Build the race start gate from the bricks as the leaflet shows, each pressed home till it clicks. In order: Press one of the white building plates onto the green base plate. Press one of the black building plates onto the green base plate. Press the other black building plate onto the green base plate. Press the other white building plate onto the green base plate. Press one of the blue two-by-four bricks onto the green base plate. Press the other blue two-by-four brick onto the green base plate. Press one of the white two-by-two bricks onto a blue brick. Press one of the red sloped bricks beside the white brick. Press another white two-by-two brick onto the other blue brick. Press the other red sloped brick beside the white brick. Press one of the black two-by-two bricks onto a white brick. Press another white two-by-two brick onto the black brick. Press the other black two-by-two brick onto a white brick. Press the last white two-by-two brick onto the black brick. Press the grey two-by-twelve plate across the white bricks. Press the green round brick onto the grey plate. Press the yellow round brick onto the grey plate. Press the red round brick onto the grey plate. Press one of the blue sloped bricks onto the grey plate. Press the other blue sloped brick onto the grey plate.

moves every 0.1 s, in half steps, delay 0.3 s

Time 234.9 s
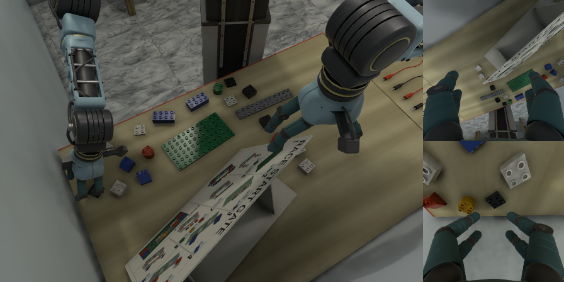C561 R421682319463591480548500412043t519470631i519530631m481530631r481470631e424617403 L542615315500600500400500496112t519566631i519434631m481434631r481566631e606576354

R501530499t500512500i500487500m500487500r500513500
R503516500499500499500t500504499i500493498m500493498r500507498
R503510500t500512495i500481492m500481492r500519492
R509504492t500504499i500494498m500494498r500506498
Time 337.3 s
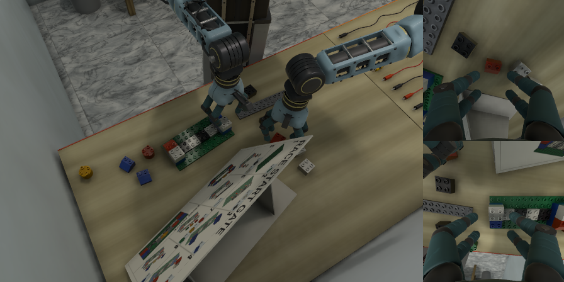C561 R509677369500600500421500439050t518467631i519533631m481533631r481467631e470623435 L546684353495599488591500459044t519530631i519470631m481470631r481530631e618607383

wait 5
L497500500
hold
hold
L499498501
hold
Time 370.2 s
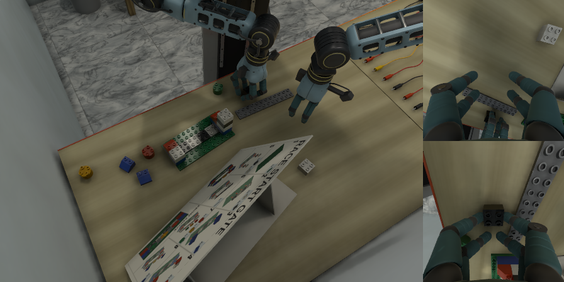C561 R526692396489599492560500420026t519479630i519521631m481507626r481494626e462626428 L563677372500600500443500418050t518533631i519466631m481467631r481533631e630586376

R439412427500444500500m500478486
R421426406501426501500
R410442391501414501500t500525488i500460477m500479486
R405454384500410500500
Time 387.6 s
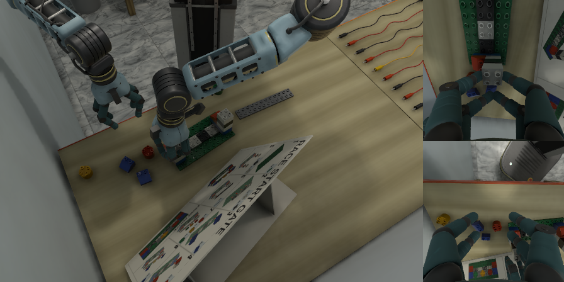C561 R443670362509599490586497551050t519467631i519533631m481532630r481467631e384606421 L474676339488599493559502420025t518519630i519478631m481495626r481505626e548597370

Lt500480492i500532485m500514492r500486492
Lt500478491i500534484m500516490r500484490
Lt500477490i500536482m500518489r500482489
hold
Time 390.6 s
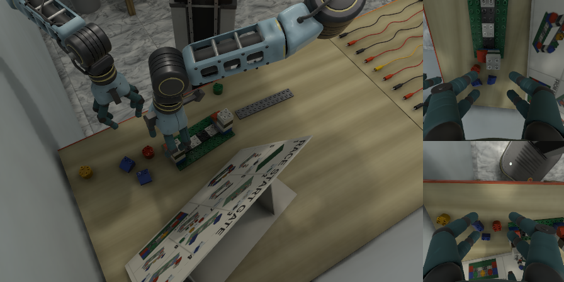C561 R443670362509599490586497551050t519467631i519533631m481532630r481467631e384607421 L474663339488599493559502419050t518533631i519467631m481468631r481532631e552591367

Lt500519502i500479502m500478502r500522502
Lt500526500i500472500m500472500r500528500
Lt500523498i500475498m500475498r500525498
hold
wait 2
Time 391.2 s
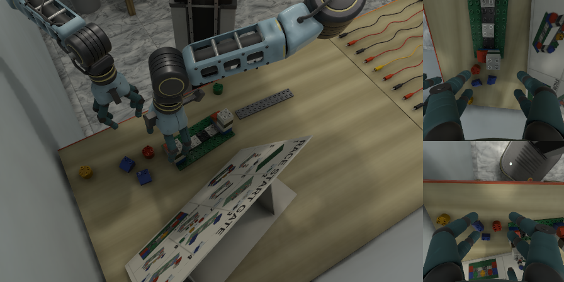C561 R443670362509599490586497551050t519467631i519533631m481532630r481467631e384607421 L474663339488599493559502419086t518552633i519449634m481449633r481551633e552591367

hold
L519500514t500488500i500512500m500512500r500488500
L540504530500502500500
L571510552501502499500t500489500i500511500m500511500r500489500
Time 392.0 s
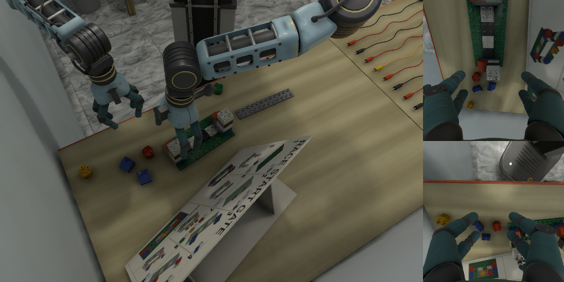C561 R443671362509599490586497551050t519467631i519533631m481532630r481467631e384607421 L482664345488599493559502419090t518553631i519446632m481446632r481554631e559591367

L620536593504508493500t500485484i500515484m500517482r500483482
L619540592505510491500t499490489i500514484m500514485r500486485e591490551
L618544591505510491500i500511489m500507492r500493492e583486554
L616550589505510491500i500505494m500504495r500496495e574486558
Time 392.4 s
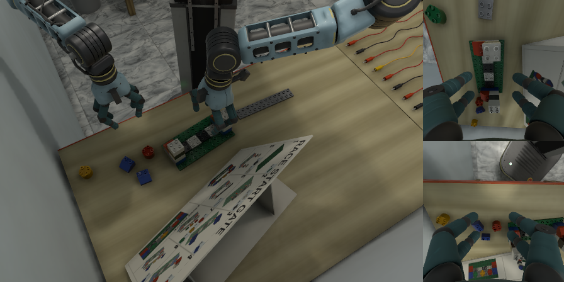C561 R443670362509599490586497551050t519467631i519533631m481532630r481467631e384607421 L503669361490599495555501417057t520533619i519460626m481461625r481539625e578592374

L613554587505510491500i500501500m500501500r500499500
L604558579505510491500t500496498i500505499m500506497r500494497
L591560570504510493500t500499499i500502499m500502499r500498499
L569562555504506493500t500497499i500506497m500505498r500495498
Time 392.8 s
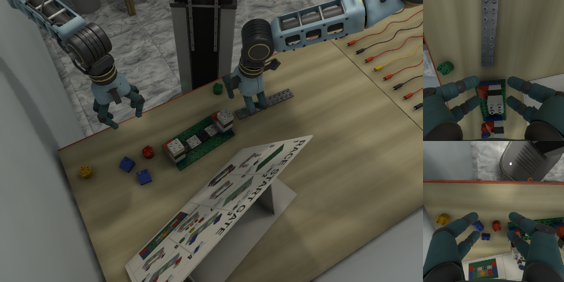C561 R443670362509599490586497551050t519467631i519533631m481532630r481467631e384607421 L524677376495600497550500413038t519527611i519472612m481472613r481528613e594590384

L548560540502504494500t500502501i500498499m500498500r500502500
L525552520m500498500r500502500
L510538509
L503522503
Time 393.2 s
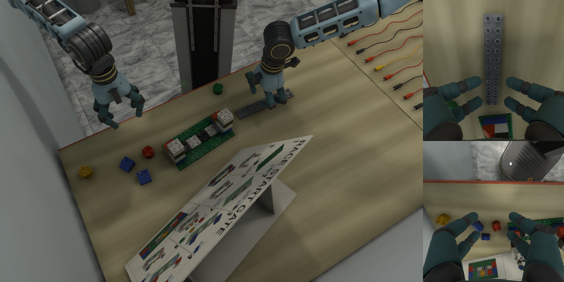C561 R443670362509599490586497551050t519467631i519533631m481532630r481467631e384607421 L539688388499600500546500411032t519524610i519476611m481476611r481524611e602590393

hold
hold
hold
hold
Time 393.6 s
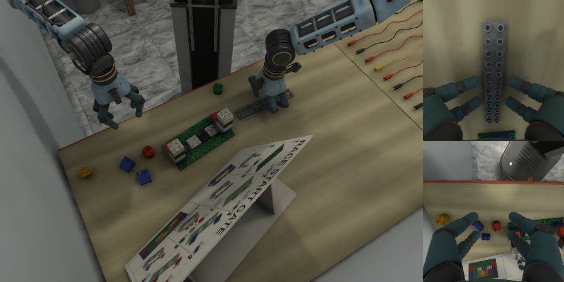C561 R443670362509599490586497551050t519467631i519533631m481532630r481467631e385607421 L541695390500600500545500411037t519526611i519473611m481474612r481526611e602593395

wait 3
L499500501
L497500503
hold
L499500501
hold
hold
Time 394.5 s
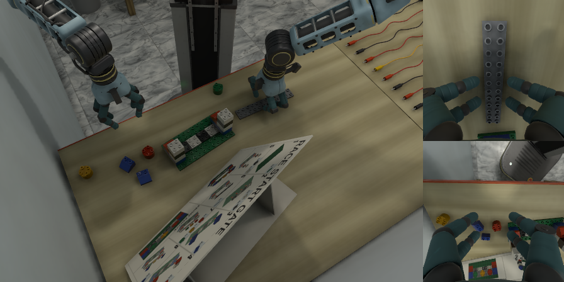C561 R443670362509599490586497551050t519467631i519533631m481532630r481467631e384607421 L541695390500600500545500411037t519527611i519473611m481473612r481527612e601593395

L499506501
L499514501e492504491
L499518501
L501516501
L500510503
hold
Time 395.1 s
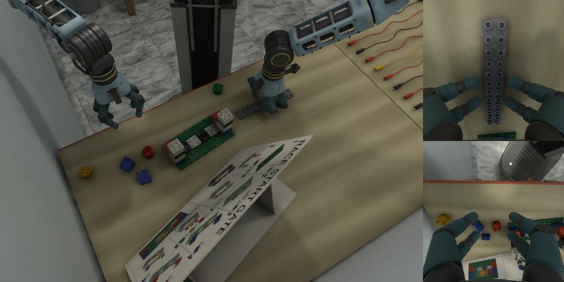C561 R443670362509599490586497551050t519467631i519533631m481532630r481467631e384607421 L541696390500600500545500411037t519527611i519473611m481473612r481527611e601594394

hold
hold
Lt500497498i500503498m500502498r500498498
hold
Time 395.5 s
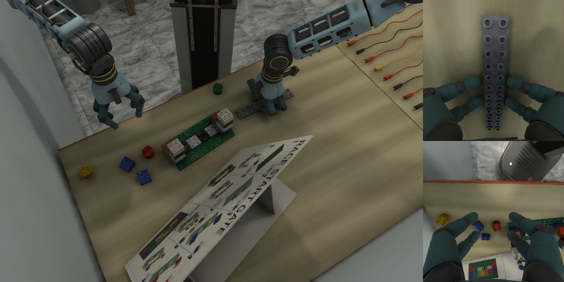C561 R443670362509599490586497551050t519467631i519533631m481532630r481467631e384607421 L541698390500600500545500411037t519527611i519473611m481473612r481527611e600595393

Li500503498m500502498r500498498
Lt500496499i500503499m500503499r500497499
Lt500495499i500504499m500504499r500496499
Lt500495500i500505500m500504500r500496500
Lt500495500i500505500m500505500r500495500
Lt500495500i500505500m500505500r500495500
Lt500495500i500505500m500505500r500495500
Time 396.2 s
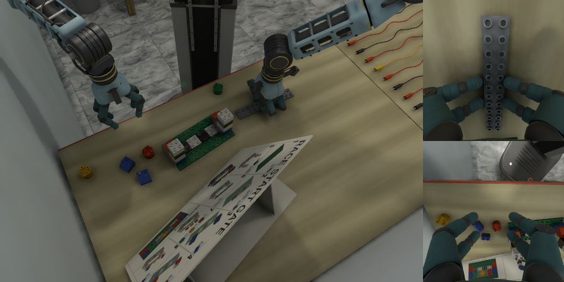C561 R443670362509599490586497551050t519467631i519533631m481532630r481467631e384607421 L541698390500600500545500411026t519520609i519478609m481478609r481522609e600595393

Lt500500499i500501500m500505500r500495500
Lt500499499m500501499r500499500
Lt500496497i500506496m500505496r500495496
Lt500493496i500510493m500510493r500491493
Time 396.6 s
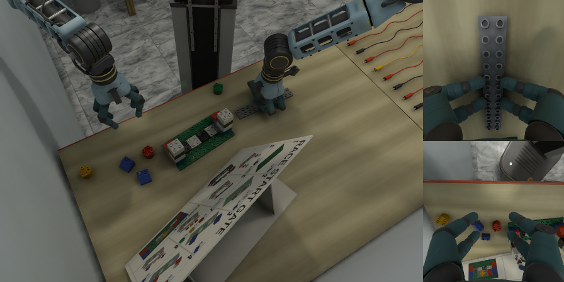C561 R443670362509599490586497551050t519467631i519533631m481532630r481467631e384607421 L541698390500600500545500411020t519517610i519481610m481481610r481518610e600594393

Lt500491494i500513491m500513491r500488491
Lt500491495
hold
L500498500
L500478500
L499450499
L488412492
L473384482500498500500
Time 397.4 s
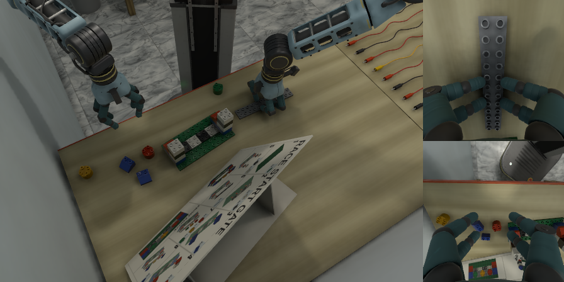C561 R443670362509599490586497551050t519467631i519533631m481532630r481467631e384607421 L541698390500600500545500411020t519517609i519481610m481482610r481517609e600594393

L447376464500496500500e498464469
L423384445500492500500e470478444
L399406427500490500500e439494424
L386428415500490500500e416506417
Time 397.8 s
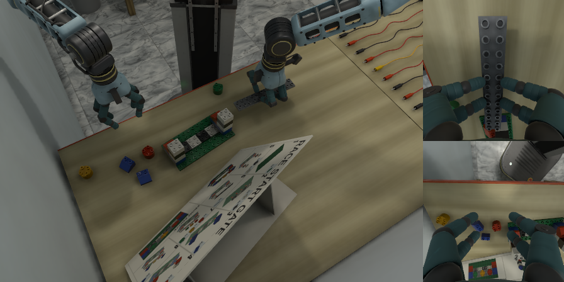C561 R443670362509599490586497551050t519467631i519533631m481532630r481467631e384607421 L538682387500600500546500411020t519517609i519481610m481482610r481517609e603589394

L375452408500488500500e396516419
L374472410500488500500e386518426
L379494414500488500500e383520442
L390514422499488501500e387522459
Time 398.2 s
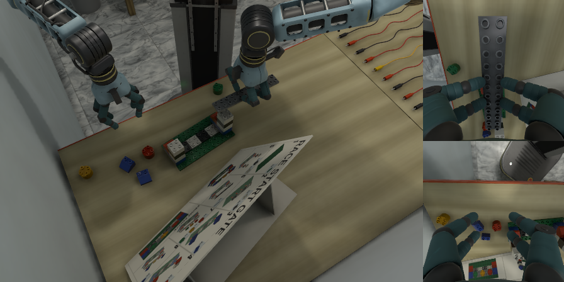C561 R443670362509599490586497551050t519467631i519533631m481532630r481467631e385607421 L520666374500600500551500414020t519517609i519481610m481482610r481517609e595587382

L414536440e406522476
L441550458497494503500
L472550478
L491542492
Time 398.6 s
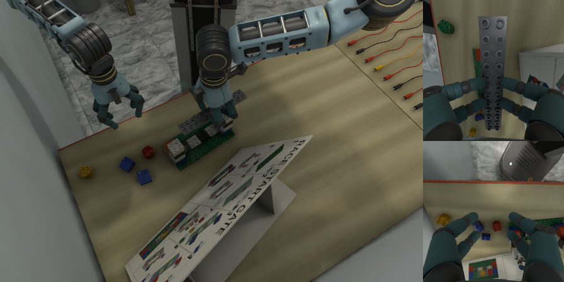C561 R443670362509599490586497551050t519467631i519533631m481532630r481467631e384607421 L499666359501600501557500418020t519517609i519481610m481482610r481517609e574591371

L501526499
hold
L503504503
hold
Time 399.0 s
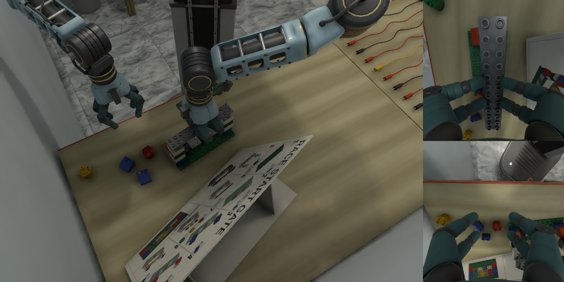C561 R443670362509599490586497551050t519467631i519533631m481532630r481467631e384607421 L493674354500600501559501419020t519517609i519481610m481482610r481517609e564594370

hold
hold
hold
hold
hold
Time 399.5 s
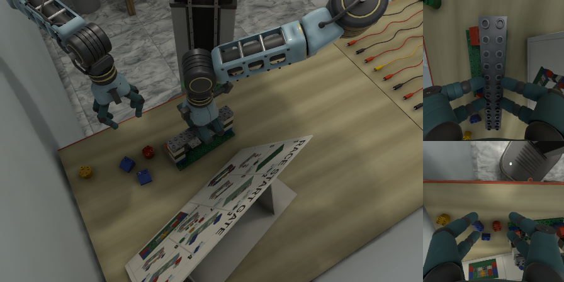C561 R443670362509599490586497551050t519467631i519533631m481532630r481467631e384607421 L493675354500600500559500419020t519517609i519481610m481482610r481517609e564595370

L503498503t500492496
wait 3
L501508501500502500500
L501518501
L501522501
L501522501
L503526503
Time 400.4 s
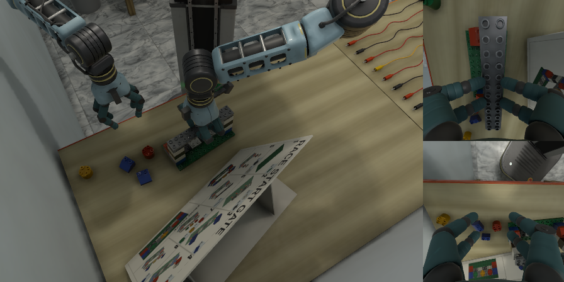C561 R443670362509599490586497551050t519467631i519533631m481532630r481467631e384607421 L494676354500600500558500419020t519517609i519481610m481482610r481517609e564595371

L503528503t500491494r500488492
L503526503
hold
hold
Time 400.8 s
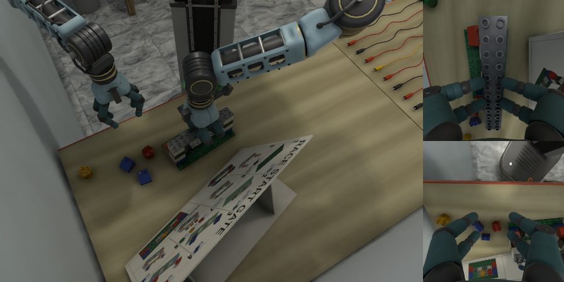C561 R443670362509599490586497551050t519467631i519533631m481532630r481467631e384607421 L494678354500600500558500419020t519517609i519481609m481482609r481518609e563596371

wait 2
Rt500489500i500511500m500512500r500488500 L503514503t500493497i500511495m500511495r500489495
L503504503t500498499i500505498m500505498r500496498
L503498503t500505501i500497501m500497501r500503501
Rm500505500r500496500 L503496503t500507501i500495501m500494501r500506501
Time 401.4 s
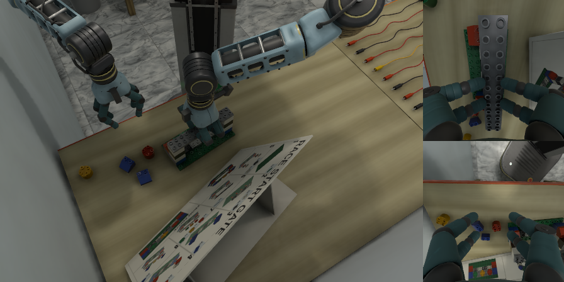C561 R443670362509599490586497551050t519467631i519533631m481532630r481467631e385607421 L493678354499600500558500419019t519517608i519481608m481482608r481518608e563596371

L503494503t500508501i500494501m500493501r500507501
L500492503t500504501r500505501
L501492501m500498500
R504500504 L501492501i500499500
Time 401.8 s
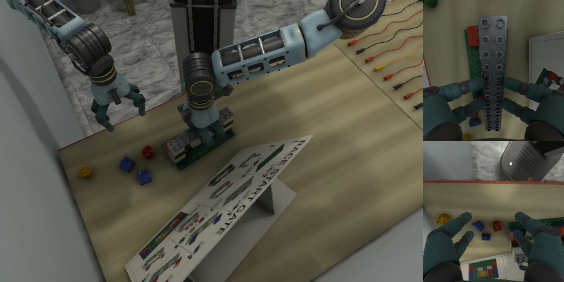C561 R443671362509599490586497551071t519456631i519543631m481543631r481456631e384607421 L494678354500600500558500419027t519522609i519479608m481479609r481521609e564596371

R519500512500502500500 L507478501500498500500
R540500524500504500500 L517464502500496500500
R569500543500512500500 L554462505500488500500
R593502555499520501500 L596470510500480500500
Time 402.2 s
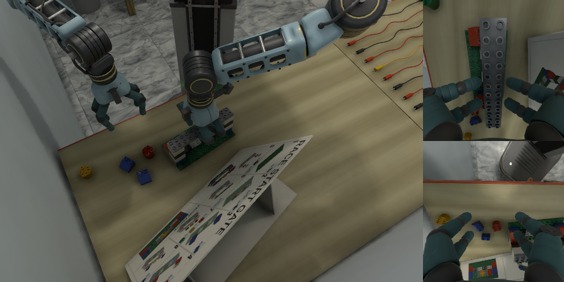C561 R443670362509599490586497551071t519456631i519544631m481544631r481456631e384607421 L494676354500600500558500419033t519525609i519476609m481475609r481524609e564596371

R613506568499532501500 L628486512500472500500
R622510573500540503500 L647500512500470500500
R626514574501550501500 L652512512501470499500e613470560
R626518574500554500500 L651518513501474499500e603466565
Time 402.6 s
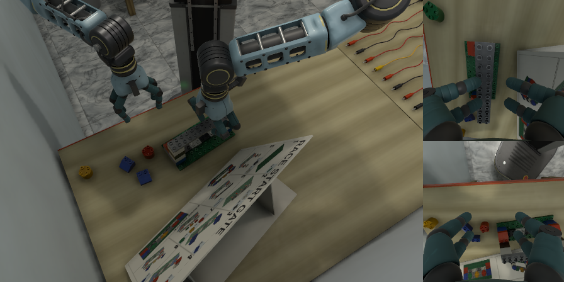C561 R456671370508599489590498544071t519456631i519544631m481544631r481456631e389612422 L504670355500600500565500424033t519525609i519476609m481475609r481524609e573593372

R624522575499558501500 L640522511501478499500e588466564
R619524573499560501500 L625522512501482499500
R609528567499560501500 L605522511501486499500
R596532561497554500500 L587520507
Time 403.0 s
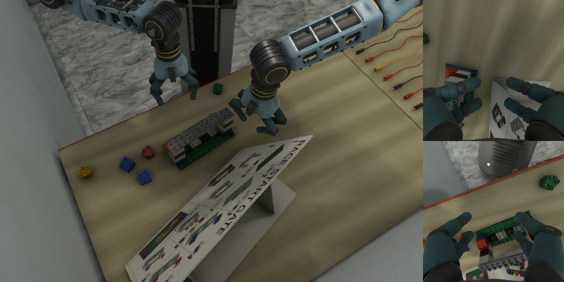C561 R478674383503599488599499514071t519456631i519544631m481544631r481456631e407623425 L531672357499600500577500436033t519525609i519476609m481475609r481524609e594587382

R575536548497544500500 L563516505500496497500
R556536536499534499500 L541510505
R533534523501520499500 L521506503
R515528513501510499500
